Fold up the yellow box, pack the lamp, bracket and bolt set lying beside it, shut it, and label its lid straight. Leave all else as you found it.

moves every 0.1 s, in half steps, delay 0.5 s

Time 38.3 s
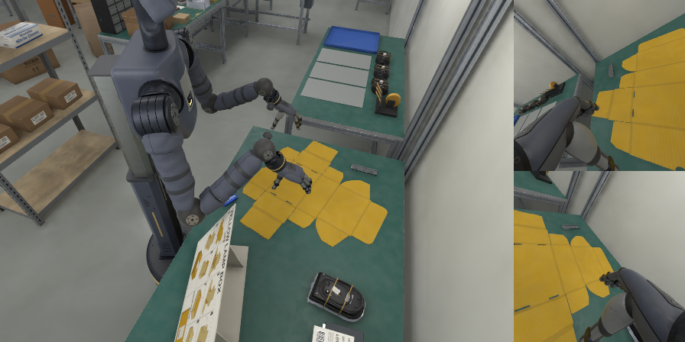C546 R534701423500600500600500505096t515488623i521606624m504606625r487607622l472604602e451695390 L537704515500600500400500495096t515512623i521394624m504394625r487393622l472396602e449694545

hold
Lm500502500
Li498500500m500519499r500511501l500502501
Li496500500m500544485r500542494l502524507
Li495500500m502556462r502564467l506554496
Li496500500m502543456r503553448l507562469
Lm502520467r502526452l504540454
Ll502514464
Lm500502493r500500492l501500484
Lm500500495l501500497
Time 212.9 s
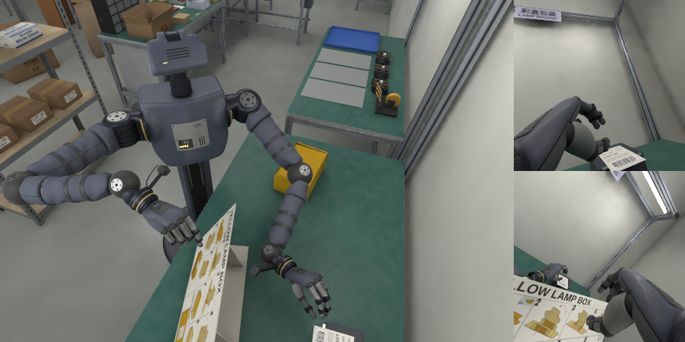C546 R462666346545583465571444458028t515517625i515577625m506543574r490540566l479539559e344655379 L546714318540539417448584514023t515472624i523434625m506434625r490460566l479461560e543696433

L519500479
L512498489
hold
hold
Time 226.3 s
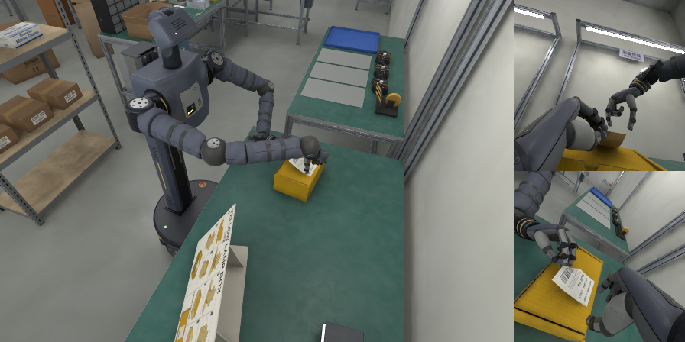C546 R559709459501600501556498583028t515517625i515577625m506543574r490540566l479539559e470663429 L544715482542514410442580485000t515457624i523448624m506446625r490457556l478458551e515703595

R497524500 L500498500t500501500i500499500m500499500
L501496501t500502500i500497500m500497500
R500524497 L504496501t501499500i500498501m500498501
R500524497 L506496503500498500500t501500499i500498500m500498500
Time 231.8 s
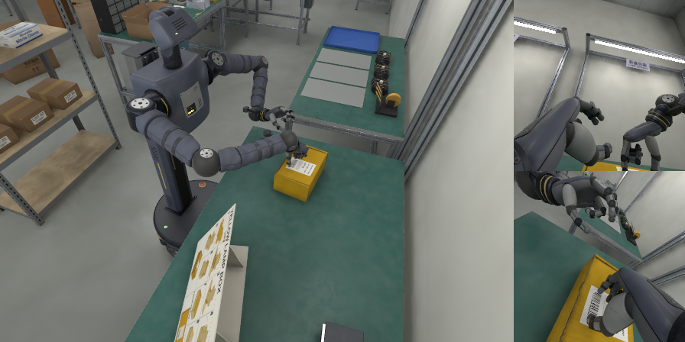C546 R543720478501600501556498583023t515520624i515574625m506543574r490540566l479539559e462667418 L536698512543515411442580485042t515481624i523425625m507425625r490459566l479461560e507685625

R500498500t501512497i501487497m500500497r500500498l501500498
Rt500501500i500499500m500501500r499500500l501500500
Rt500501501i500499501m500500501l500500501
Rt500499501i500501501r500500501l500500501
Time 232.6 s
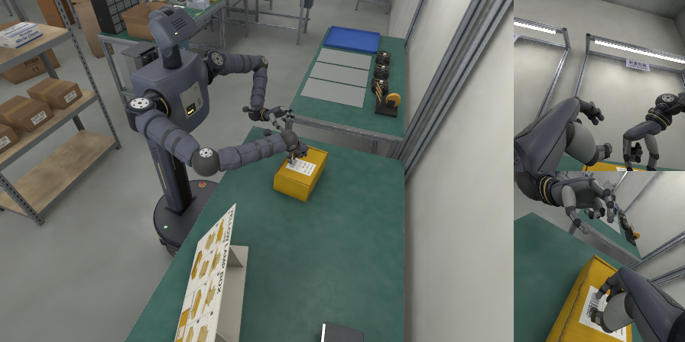C546 R543719478501600501555498583006t516531623i516561624m506543572r490540565l479539559e462667418 L536698512543515411442580485042t515481624i523425625m507425625r490459566l479461560e507685625

Rt500499501i500501501
R500498500
Rt500501501i500499501
Rt500505499i500494499
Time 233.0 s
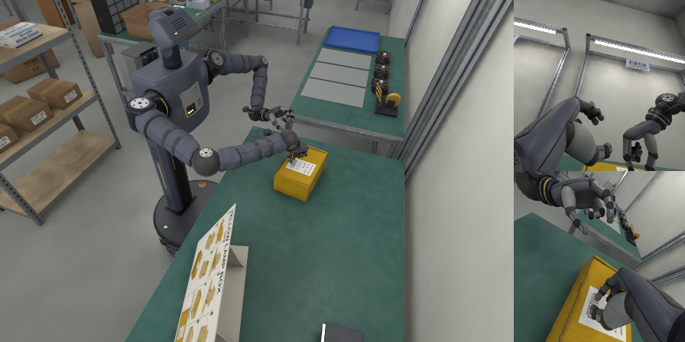C546 R543719478501600501555498583001t516535623i516558624m506544573r490540565l479539558e462666418 L536698512543515411442580485042t515481624i523425625m507425625r490459566l479461560e507685625

Rt500503500i500497500
Ri500499500
Rt500500501i500501501
R500508500t500503499i501496499
R500518500t499500500i500499500
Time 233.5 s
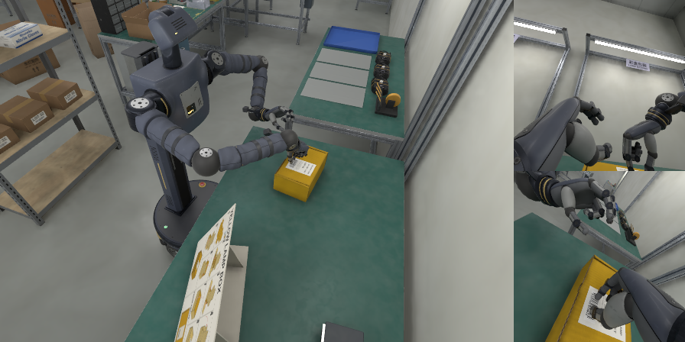C546 R543719478501600501555498583004t515533624i516560626m506544574r490540566l478539559e462666418 L536698512543515411442580485042t515481624i523425625m507425625r490459566l479461560e507685625

R500522500t500501500
R499520499
R499508499
R501500499
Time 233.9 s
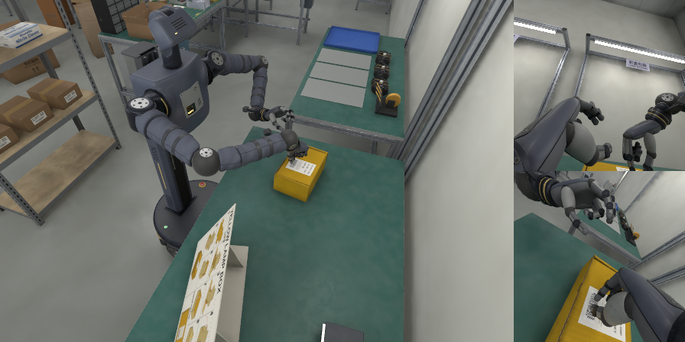C546 R543719478501600501555498583000t515536624i516557626m506544574r490540566l478539559e462666418 L536698512543515411442580485042t515481624i523425625m507425625r490459566l479461560e507685625

R507486496t500499500i500501500
R517474492
R530478485
R539494479e519494526
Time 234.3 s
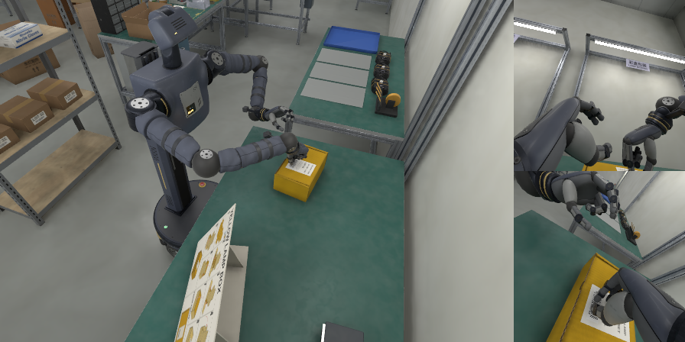C546 R543722478501600502556498583000t515538624i516556626m506544574r490540566l478539559e462668419 L536698512543515411442580485042t515481624i523425625m507425625r490459566l479461560e507685625

R533514482
R520528489
R509526494
R501512499
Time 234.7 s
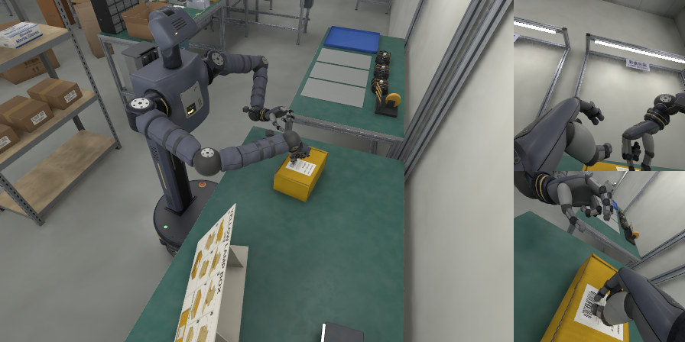C546 R546718476501600502555498583000t515537624i516557626m506544574r490540566l478539559e463667419 L536698512543515411442580485042t515481624i523425625m507425625r490459566l479461560e507685625

R500504500
R503492497
R514480492
R527474485
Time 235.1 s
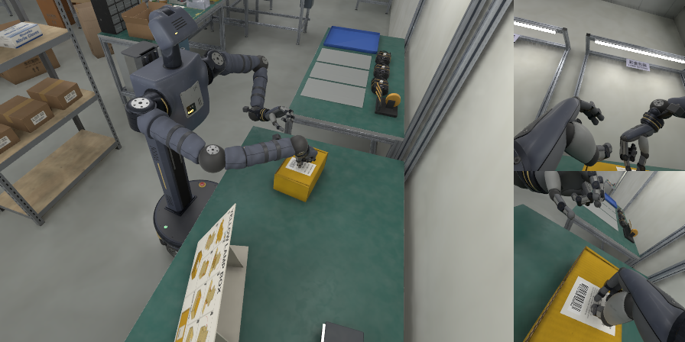C546 R552721473501600502555498583000t516537624i516556625m506544574r490540566l478539559e466668424 L536698512543515411442580485042t515481624i523425625m507425625r490459566l479461560e507684625

R537488481
R540506481
R526524489
R509532494
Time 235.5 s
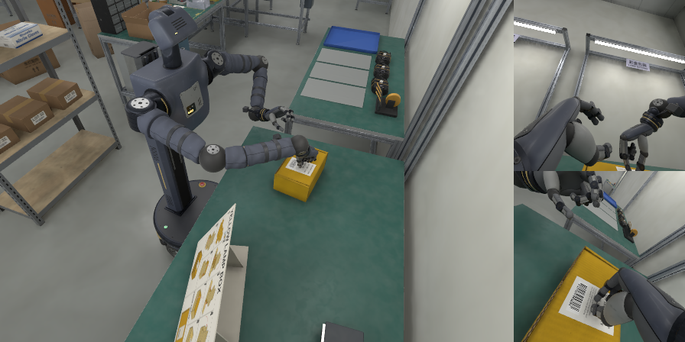C546 R553720473501600501555499583000t515537624i516557626m506544574r490540566l478539559e467669425 L536698512543515411442580485042t515481624i523425625m507425625r490459566l479461560e507685625

R500522497
hold
hold
hold
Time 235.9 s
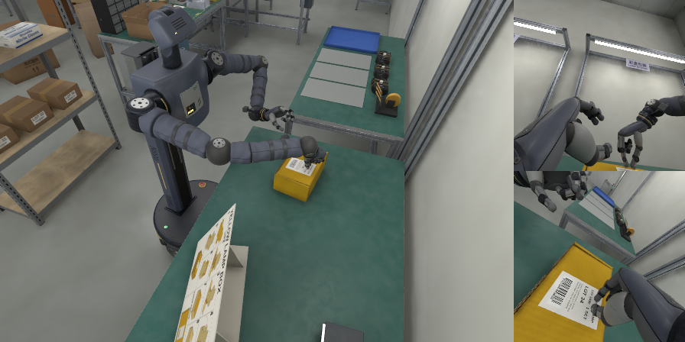C546 R561719469501600502555498583000t515537624i516557626m506544574r490540566l478539559e471668433 L536698512543515411442580485042t515481624i523425625m507425625r490459566l479461560e507684625

R500516497
hold
hold
hold
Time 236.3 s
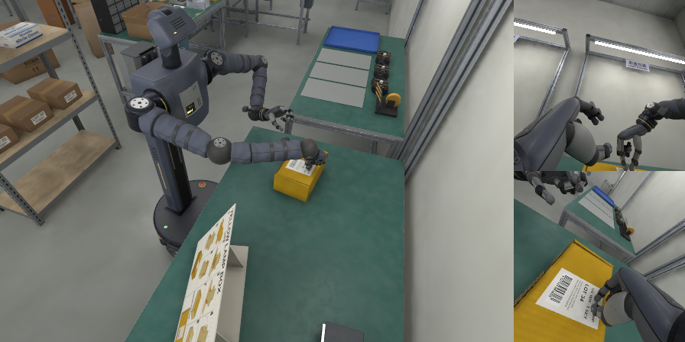C546 R561721469502600502556498583000t515537624i516557625m506544574r490540566l478539559e472670435 L536698512543514411442580485042t515481624i523425625m507425625r490459566l479461560e507684625

Rt499500501 L503500500
hold
L501500499
hold
Rt499498500
Ri500499500
R501504499t499497500i499500500
R500482497t499497500
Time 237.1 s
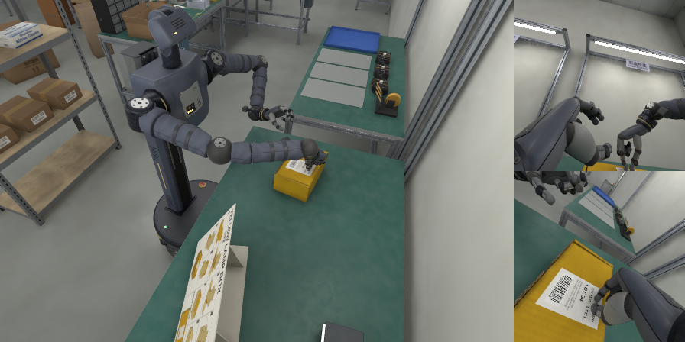C546 R561721469501600502556498583000t515538625i516557626m506544574r490540566l478539559e472669435 L536698513543514411442580485042t515481624i523425625m507425625r490459566l479461560e507684625

R490450493t499492501i499505500e492470474
R472422488t500496500e477452450
R448420478t500494500i499507500e459460429
R428432469i500506500e443468416
R414448463t501495500i500506500e432474413
R406462460t501494500i500506500e421482415
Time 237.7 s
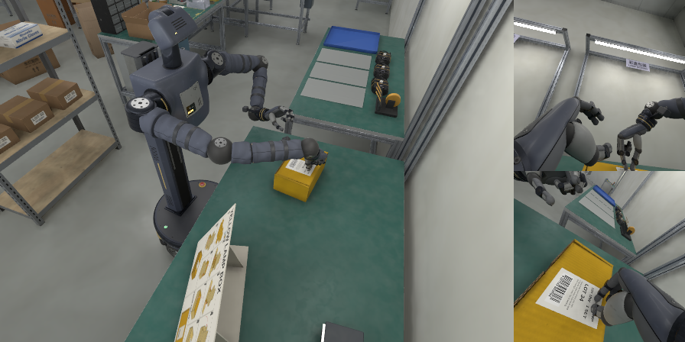C546 R561720468501600501555499583000t515536625i516557626m506544574r490540566l478539559e472669434 L536698512543515411442580485042t515481624i523425625m507425625r490459566l479461560e507684625

R402470459t500494500i499506500e418486424
R400478457t500493500i499507500e415490432
R400484457
R400486457t500492500i500508500
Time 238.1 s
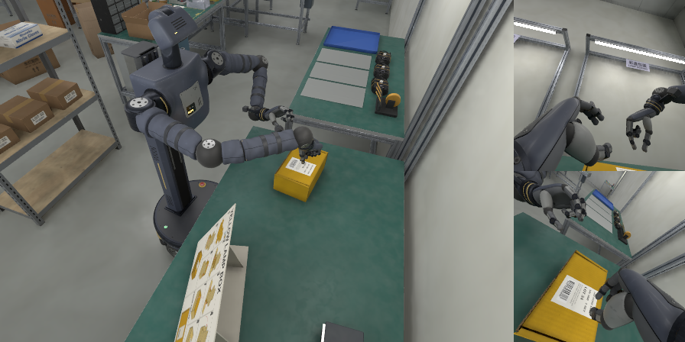C546 R551704464502600501556498583008t514530625i515563626m506544574r490540566l478539559e464660420 L536698513543515411442580485042t515481624i523425625m507425625r490459566l479461560e507684625

R421492468
R462496484i500504500
hold
hold
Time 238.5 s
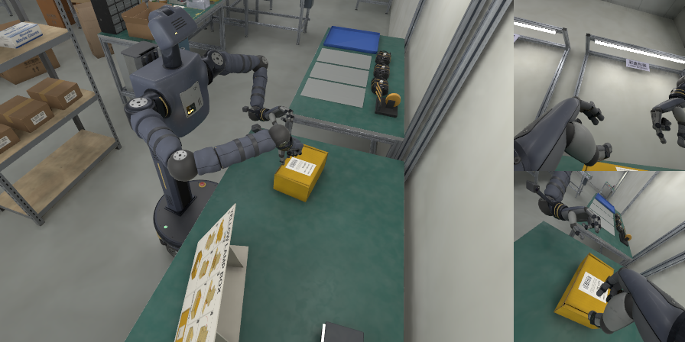C546 R530697455502600501556498583019t515523625i515570626m506544574r490540566l478539559e445656403 L536698512543515411442580485042t515481624i523425625m507425625r490459566l479461560e507684625

hold
hold
hold
hold
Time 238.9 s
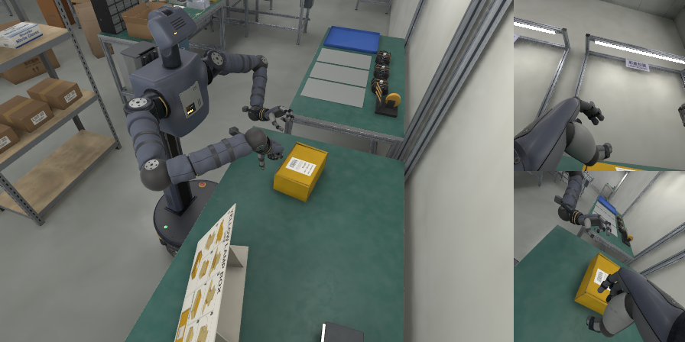C546 R514694448502600501556498583030t515516625i515578626m506544574r490540566l478539559e431657394 L535697512543515411442580485042t515481624i523425625m507425625r490459566l479461560e507684625

R500500500
hold
hold
hold
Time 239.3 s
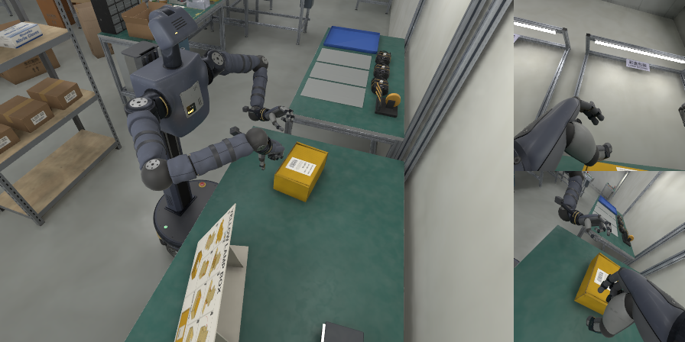C546 R514695448501600501555498583030t515516625i515578626m506544574r490540566l478539559e431657395 L536698512543515411442580485042t515481624i523425625m507425625r490459566l479461560e507684625

hold
hold
hold
hold
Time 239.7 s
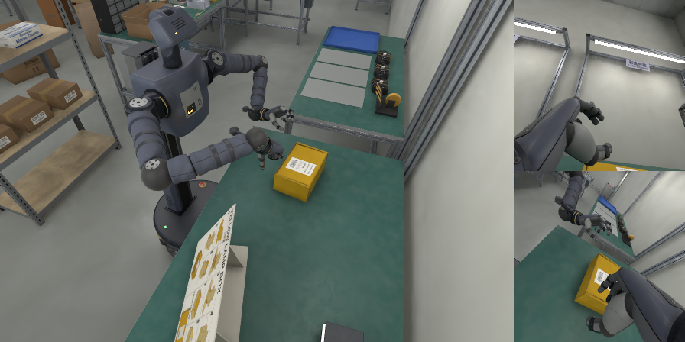C546 R514695448501600501555498583030t515516625i515578626m506544574r490540566l478539559e431657395 L536698512543515411442580485042t515481624i523425625m507425625r490459566l479461560e507684625

hold
hold
hold
hold
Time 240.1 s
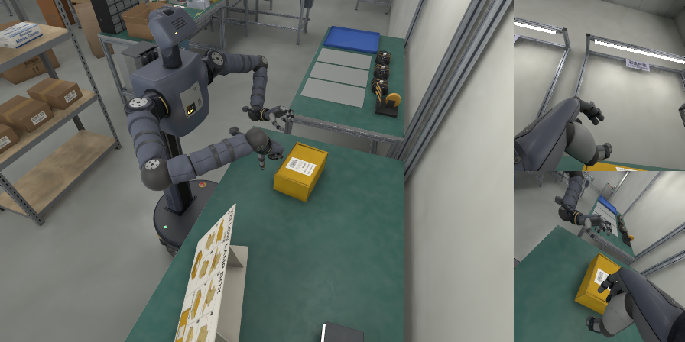C546 R514695448501600501555498583030t515516625i515578626m506544574r490540566l478539559e431657394 L536698512543515411442580485042t515481624i523425625m507425625r490459566l479461560e507684625

hold
